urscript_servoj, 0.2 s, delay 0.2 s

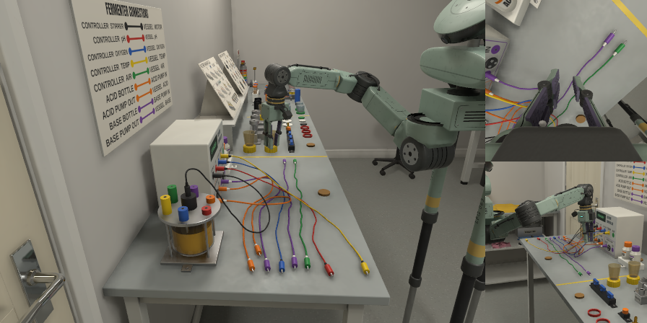R joints 74 113 -76 99 109 -98 84, 690 -178 142, 7 -9 -99, -82 -57 -1, 24. Torso joints 596. Base. Camera 692 969 528, 9 -92 -37, -100 -8 -4
servoj([1.2856, 1.9718, -1.3240, 1.7221, 1.8984, -1.7174, 1.4652])
rq_move(204)
set_torso([0.596])
set_base([0.000, 0.000, 0.0000])

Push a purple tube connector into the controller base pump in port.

servoj([1.4678, 1.9757, -1.4166, 1.7529, 1.8598, -1.6753, 1.8662])
set_base([0.000, 0.000, -0.0001])
